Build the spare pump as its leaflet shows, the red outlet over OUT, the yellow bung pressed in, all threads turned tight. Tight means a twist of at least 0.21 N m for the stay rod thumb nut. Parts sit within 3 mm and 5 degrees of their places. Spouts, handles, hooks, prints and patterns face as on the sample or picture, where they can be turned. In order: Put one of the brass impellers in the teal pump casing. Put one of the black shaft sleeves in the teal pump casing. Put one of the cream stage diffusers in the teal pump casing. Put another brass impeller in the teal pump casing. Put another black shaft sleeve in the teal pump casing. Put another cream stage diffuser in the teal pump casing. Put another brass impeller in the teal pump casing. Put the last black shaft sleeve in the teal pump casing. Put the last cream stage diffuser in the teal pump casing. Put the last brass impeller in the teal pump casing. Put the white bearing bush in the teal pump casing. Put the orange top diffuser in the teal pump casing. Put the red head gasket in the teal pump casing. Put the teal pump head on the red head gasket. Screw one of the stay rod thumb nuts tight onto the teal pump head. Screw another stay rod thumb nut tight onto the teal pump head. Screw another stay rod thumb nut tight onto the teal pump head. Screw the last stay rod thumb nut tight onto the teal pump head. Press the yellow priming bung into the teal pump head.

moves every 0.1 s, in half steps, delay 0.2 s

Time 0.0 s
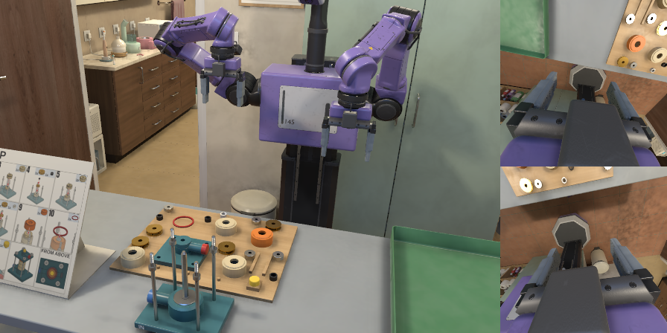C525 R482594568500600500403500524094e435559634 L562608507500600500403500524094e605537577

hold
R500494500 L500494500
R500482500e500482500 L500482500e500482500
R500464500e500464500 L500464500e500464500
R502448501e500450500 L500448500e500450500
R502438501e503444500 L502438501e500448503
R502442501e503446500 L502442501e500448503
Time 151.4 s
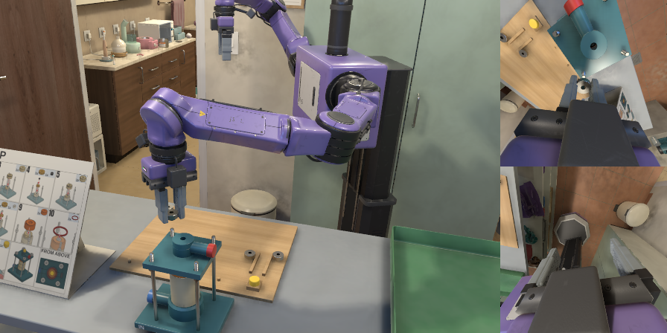C525 R479573635500600500481500598094e520539705 L464620447500600500416500446025e545580465

L500520500
L500516500
L502516501
L502514501
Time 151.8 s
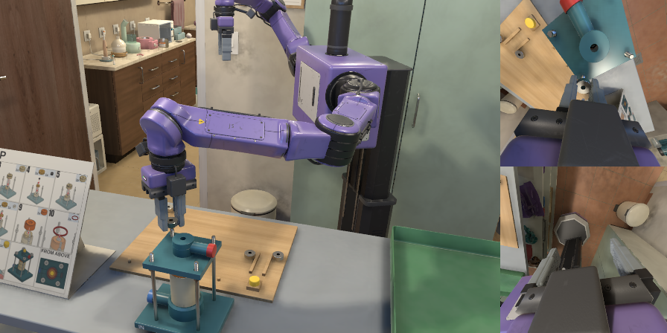C525 R479573635500600500481500598094e520539705 L464625447500600500416500445025e545581465

L500516500
L498512499500508500500
L500508500500548500500
L499502502500592500500e500514503
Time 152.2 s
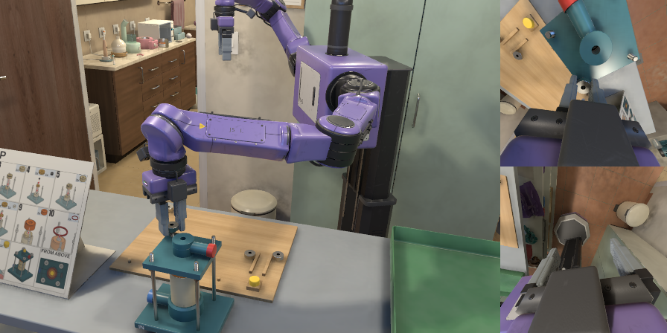C525 R479573635500600500481500598094e520539705 L464627447500600500416500446025e546582465

L499500502500624500500
L499500502500634500500
L499500502500636500500e496512502
L499500502500638500500
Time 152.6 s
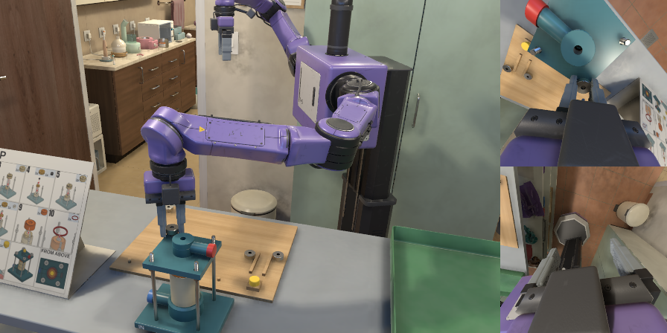C525 R479573635500600500481500598094e520539705 L464628447500600500400500498025e546584465

L500500500500638500500
L500500500500638500500e499510502
L500500500500638500500
L500500500500638500500e498518503
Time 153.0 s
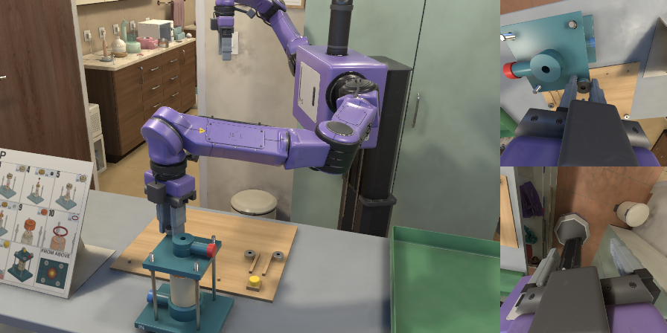C525 R479573635500600500481500598094e520539705 L464628447500600500432500573025e545586465

L500500500500638500500
L500500500500638500500
L500500500500638500500
L500500500500638500500
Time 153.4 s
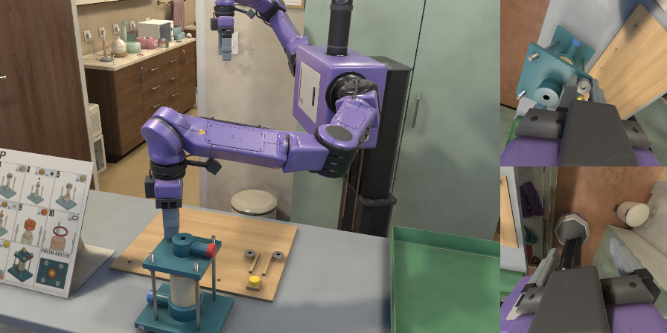C525 R479573635500600500481500598094e520539705 L464628447500600500510500600025e545588466

L500500500500638500500
L500500500500636500500
L500500500500636500500
L500500500499638502500
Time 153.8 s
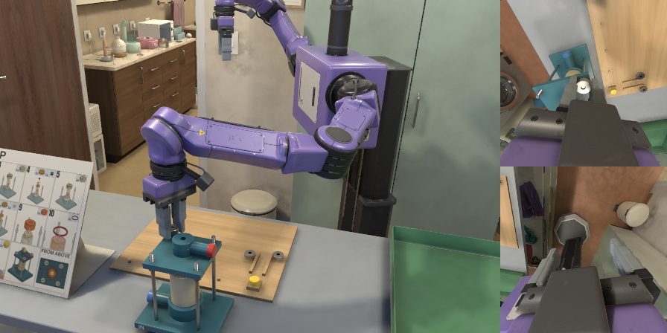C525 R479573635500600500481500598094e520539705 L464628447500600500581500559025e545588466

L500500500499638502500
L500500500500638500500
L500500500499638502500e502492497
L500500500499638502500
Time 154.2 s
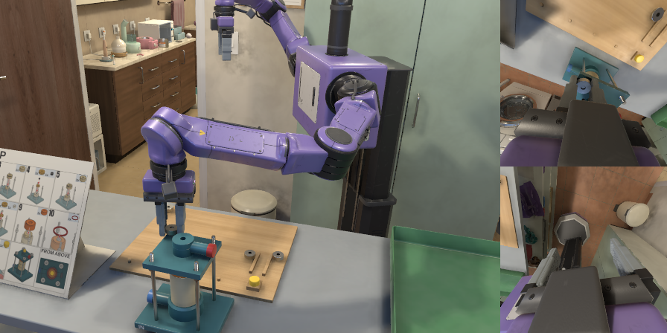C525 R479573635500600500481500598094e520539705 L464628447500600500598500479025e545589466

L500500500499638502500
L500500500500638500500
L500500500500638500500
L499500502499630502500
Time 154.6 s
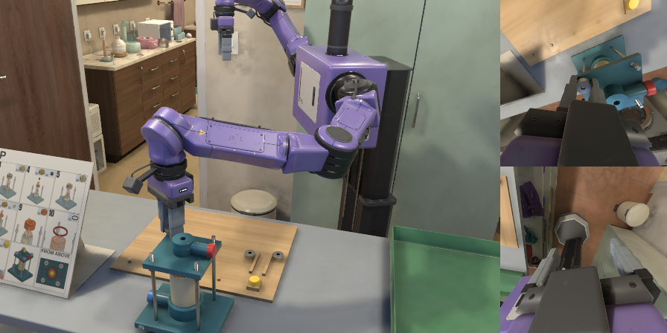C525 R479573635500600500481500598094e520539705 L464628447500600500549500413025e545588466

L499500502500590500500
L499500502500546500500
hold
hold
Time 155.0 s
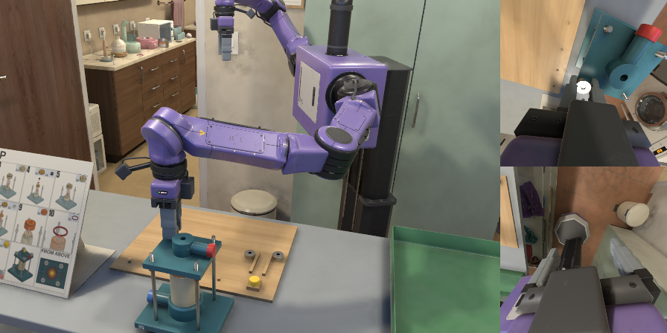C525 R479573635500600500481500598094e520539705 L464628447500600500482500402025e545589466

hold
L500500500500500500510
L500500500500500500508
hold
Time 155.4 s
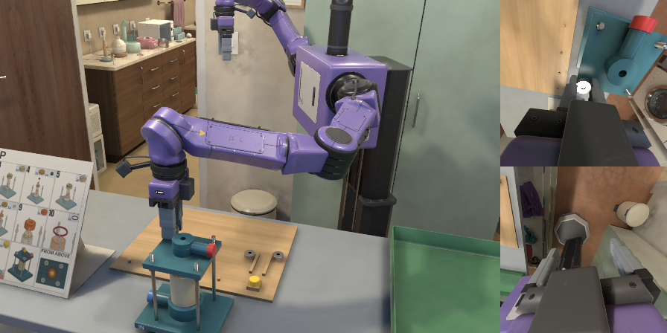C525 R479573635500600500481500598094e520539705 L464628447500600500479500402025e545589466

hold
L500498500500492500500
L500496500500454500500
L500492500500408500500e500496500
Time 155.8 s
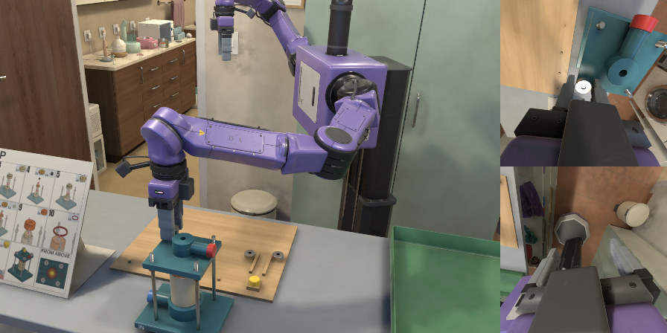C525 R479573635500600500481500598094e520539705 L464628447500600500480500402033e545589466

L500494500500376500500
L500496500500366500500
L500500500500364500500
L500498500500362500500e504486498
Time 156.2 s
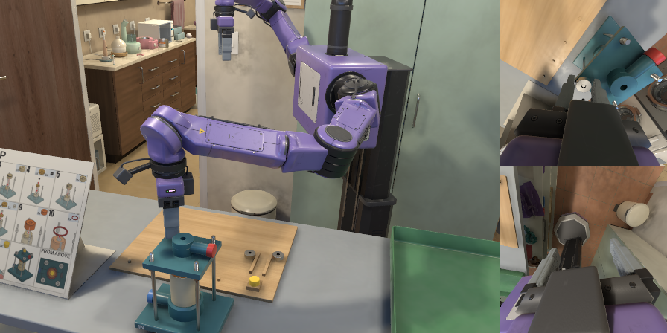C525 R479573635500600500481500598094e520539705 L464628447500600500543500410033e545587466

L500500500500362500500
L500500500500362500500e506492499
L500500500500362500500
L502500501500362500500
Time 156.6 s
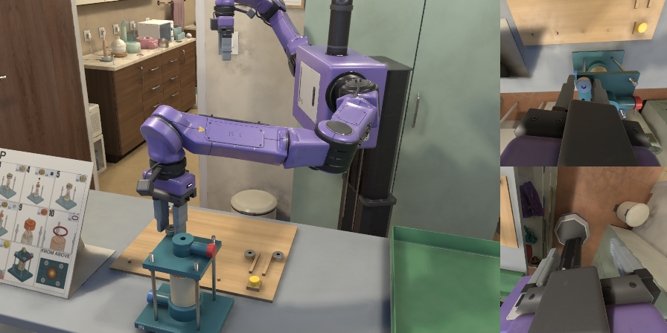C525 R479573635500600500481500598094e520539705 L464627447500600500596500472033e545584465

L500498500500362500500e503490500
L500498500500364500500
L500500500500364500500
L500500500500362500500e500492500
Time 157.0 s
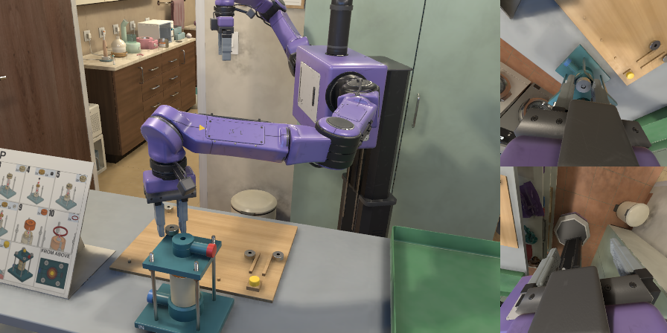C525 R479573635500600500481500598094e520539705 L464627447500600500584500554033e546582465

L500500500500362500500
L500500500502362501500
L500500500502362501500e502492497
L502498501500362500500
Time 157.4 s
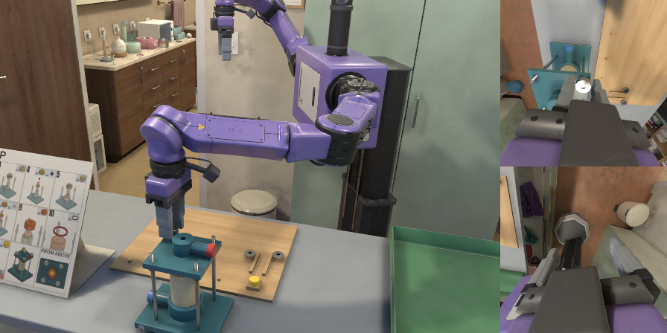C525 R479573635500600500481500598094e520539705 L464628447500600500516500599033e546581465

L502500501500362500500
L500500500500362500500e500490500
L501500498500362500500
L500500500502364501500
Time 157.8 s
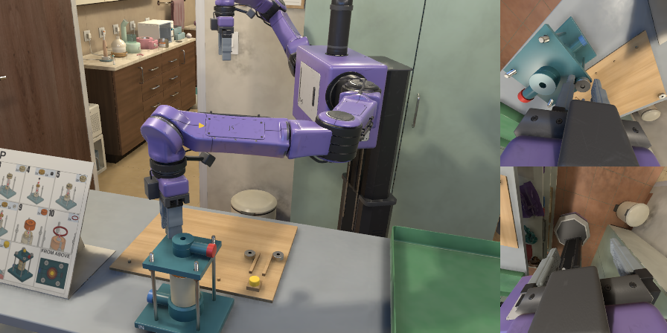C525 R479573635500600500481500598094e520539705 L464627447500600500437500577033e546579465

L500500500502364501500e498494499
L500500500500362500500
L500498500500362500500
L500498500500370500500
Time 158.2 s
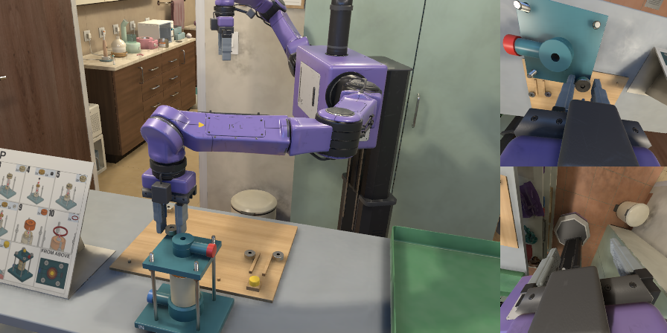C525 R479573635500600500481500598094e520539705 L464628447500600500400500504033e546577465

L500498500500410500500
L502500501500454500500
hold
hold
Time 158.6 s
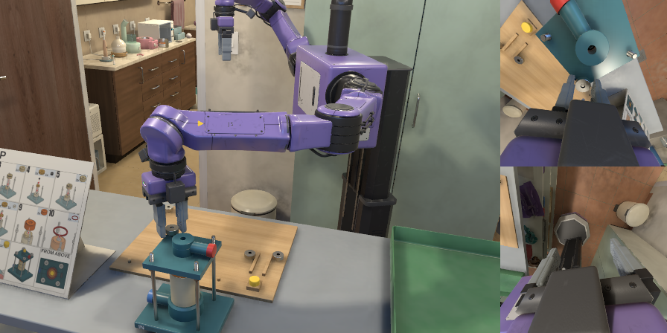C525 R479573635500600500481500598094e520539705 L464627447500600500416500447033e546575465

hold
L500500500500500500467
hold
hold
hold
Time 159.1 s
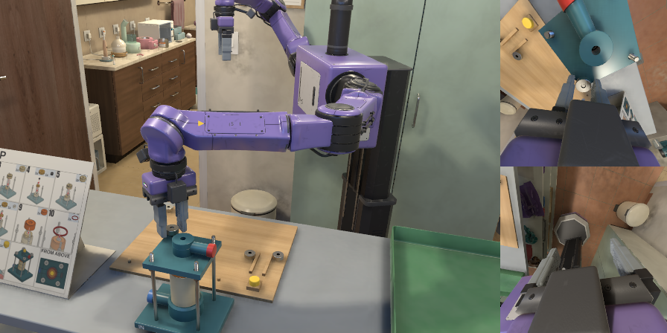C525 R479573635500600500481500598094e520539705 L464627447500600500416500446025e546575465

L500500500500508500500
L500500500500548500500e503512500
L500500500500592500500
L500500500500624500500
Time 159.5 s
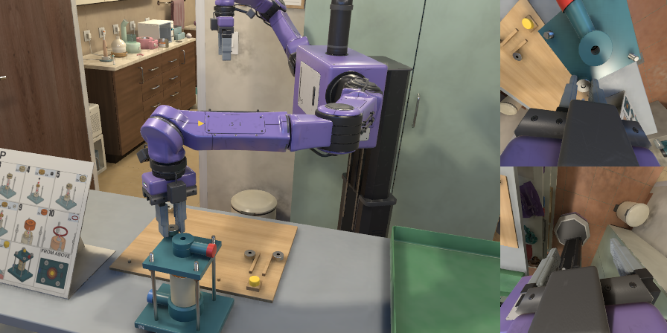C525 R479573635500600500481500598094e520539705 L464627447500600500412500453025e546575465

L500500500500634500500
L500500500500636500500e498512499
L500500500500638500500
L498500499500638500500
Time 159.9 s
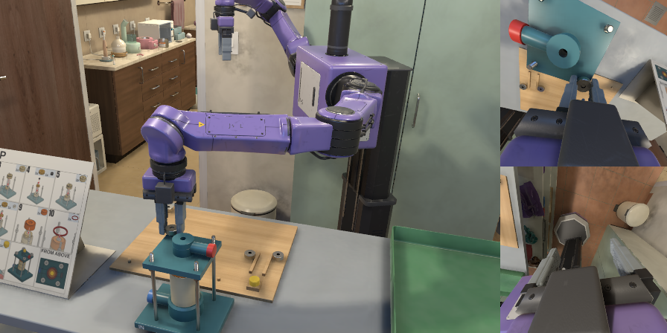C525 R479573635500600500481500598094e520539705 L464627447500600500404500529025e546577465

L498500499500638500500e498514499
L498500499500638500500
L498500499500638500500
L498500499500638500500e498510499
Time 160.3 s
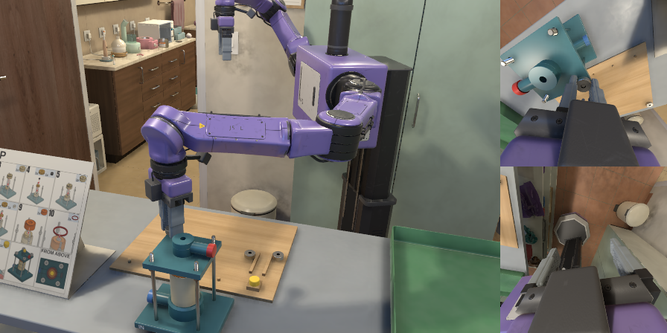C525 R479573635500600500481500598094e520539705 L464628447500600500458500591025e546580465

L497500500500638500500
L497500500500638500500
Re499500502 L497500500500638500500e499514502
L499500502500638500500
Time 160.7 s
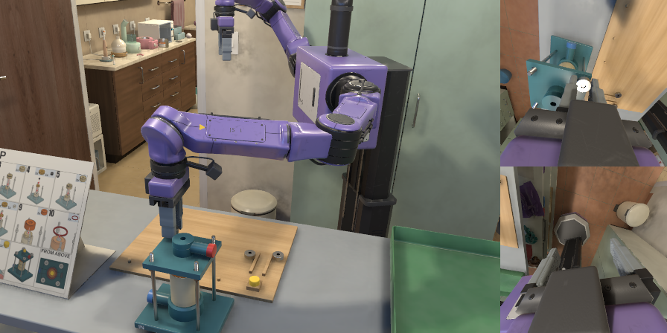C525 R479573635500600500481500598094e520539705 L464628447500600500540500592025e546581465

L499500502500638500500
L499500502499638502500e500510500
L499500502499638502500
L499500502500638500500e498518503
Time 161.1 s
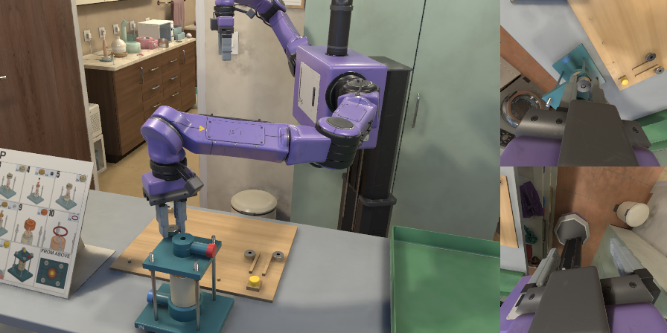C525 R479573635500600500481500598094e520539705 L464628447500600500595500531025e546583465

L499500502500638500500
L499500502500638500500
L499500502499638502500
L499500502500636500500e498516503
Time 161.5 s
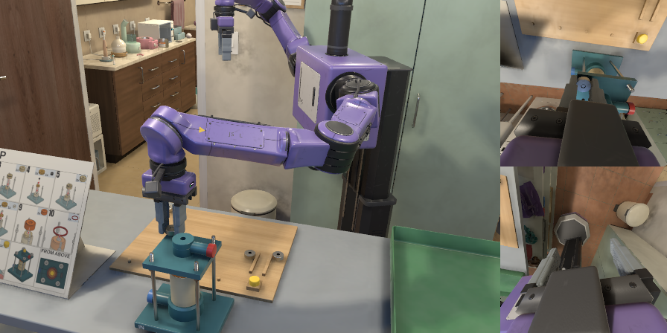C525 R479573635500600500481500598094e520539705 L464628447500600500586500449025e545585465

L500500500500636500500
L500500500500638500500
L500500500500630500500
L500500500500592500500
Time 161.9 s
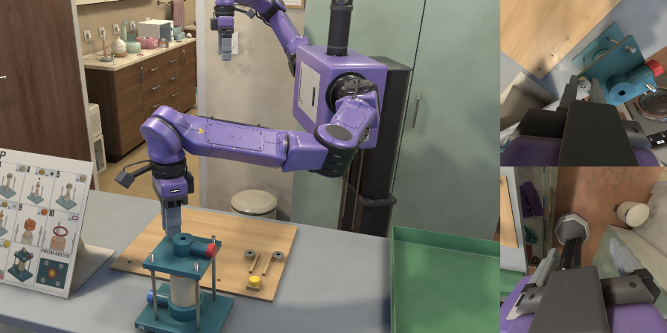C525 R479573635500600500481500598094e520539705 L464628447500600500519500402025e545587466

hold
hold
hold
hold
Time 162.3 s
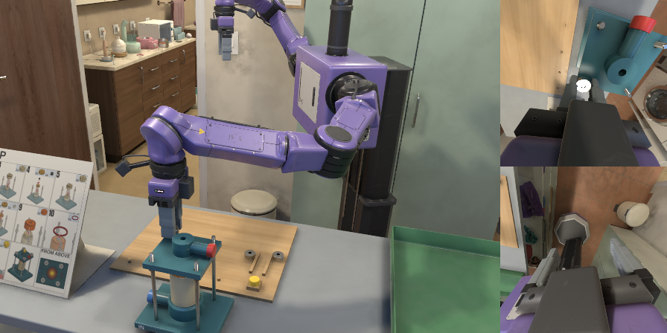C525 R479573635500600500481500598094e520539705 L464628447500600500479500402025e544588466

L500500500500500500510
L500500500500500500508e499506502
Le499506502
hold
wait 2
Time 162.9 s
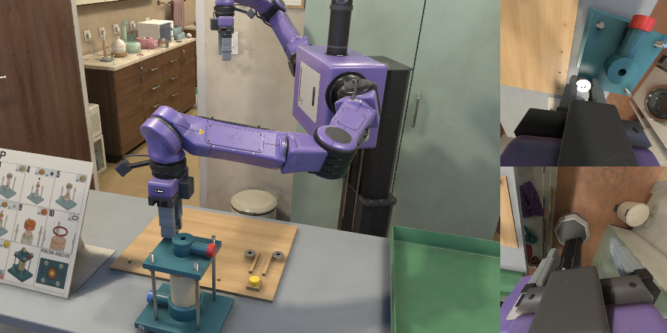C525 R479573635500600500481500598094e520539705 L464628447500600500479500402025e544589466

L500500500500492500500
L500500500500454500500
L502498501500408500500
L502498501500378500500e504492498
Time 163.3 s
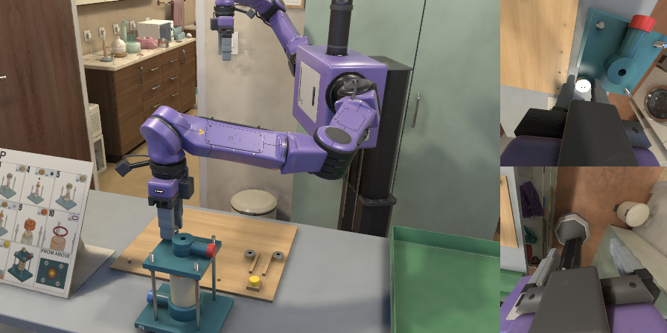C525 R479573635500600500481500598094e520539705 L464628447500600500482500402033e544588466

L500498500500366500500
L500500500500364500500
L500500500500362500500e504488498
L500500500500362500500
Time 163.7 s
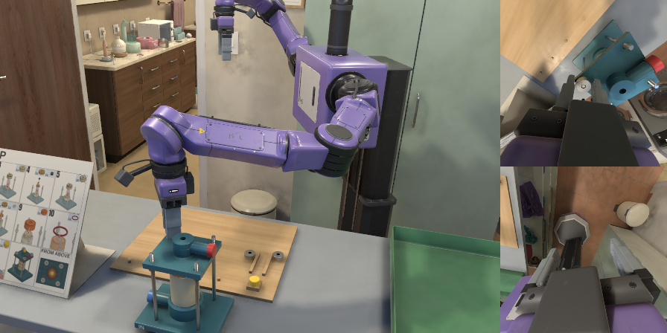C525 R479573635500600500481500598094e520539705 L464628447500600500552500415033e545586465

L500500500500362500500
L500500500500362500500e506492499
L500500500500362500500
L500498500500362500500
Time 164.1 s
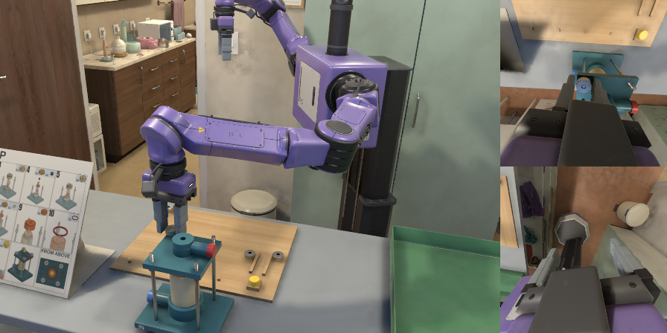C525 R479573635500600500481500598094e520539705 L464628447500600500598500482033e545584465

L500498500500362500500e503492500
L500498500500362500500
L502500501500364500500
L500500500500362500500
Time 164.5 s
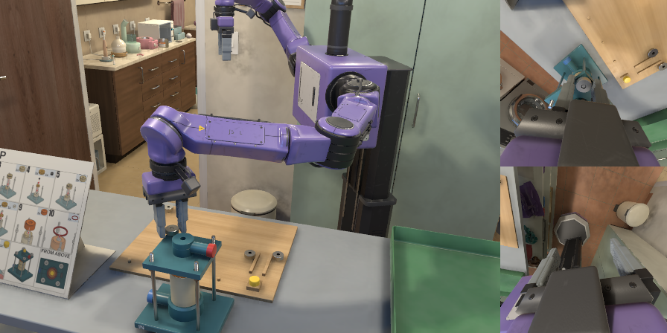C525 R479573635500600500481500598094e520539705 L464628447500600500578500562033e546582465

L500500500500362500500e502490497
L500500500500362500500
L500500500502364501500
L500500500502362501500e501494498
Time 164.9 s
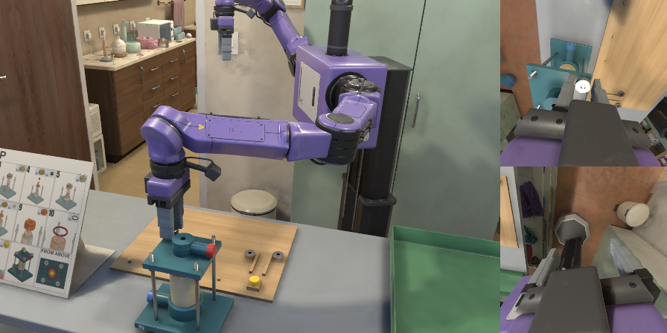C525 R479573635500600500481500598094e520539705 L464628447500600500505500600033e546580465

L500500500500362500500
L502500501500362500500
L500498500500362500500e500492500
L500498500502362501500
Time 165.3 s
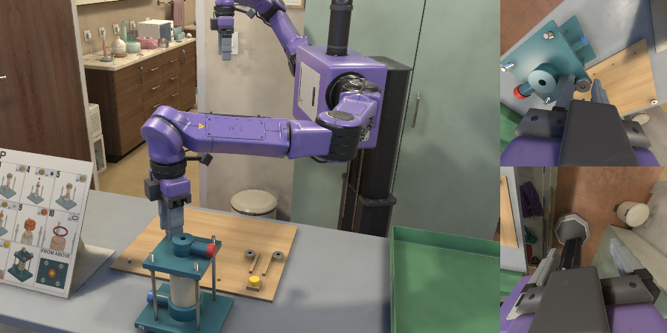C525 R479573635500600500481500598094e520539705 L464628447500600500429500570033e546578465

L500500500502362501500
L500500500500364500500
L500500500500370500500e500494500
L500500500500410500500
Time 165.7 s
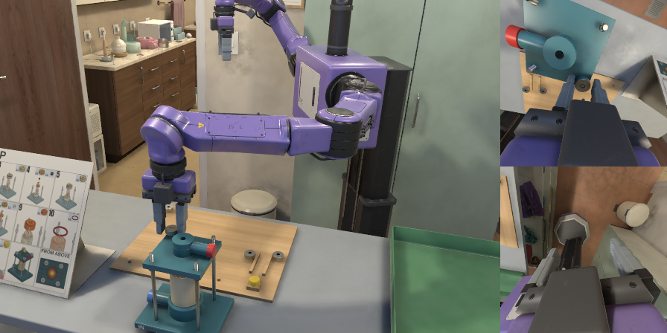C525 R479573635500600500481500598094e520539705 L464628447500600500400500493033e546576465

L502500501500454500500
hold
hold
hold
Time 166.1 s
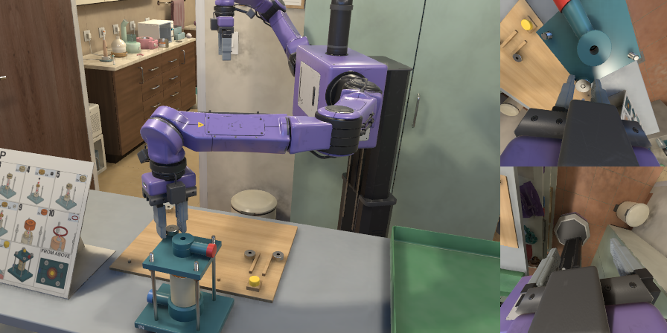C525 R479573635500600500481500598094e520539705 L464628447500600500416500446033e546576465

L500500500500500500467
hold
hold
hold
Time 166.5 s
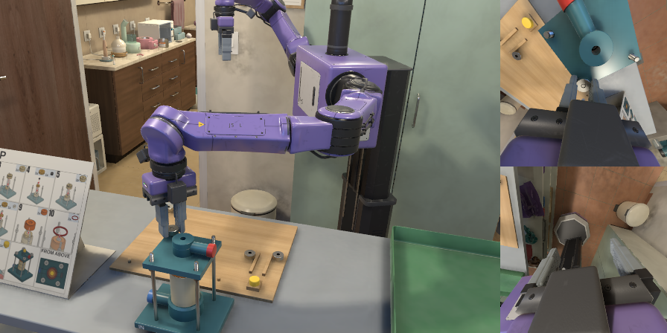C525 R479573635500600500481500598094e520539705 L464628447500600500416500445025e546576465

L500500500500508500500
L500500500500548500500
L500500500500592500500
L500500500500624500500
L500500500500634500500e498514499
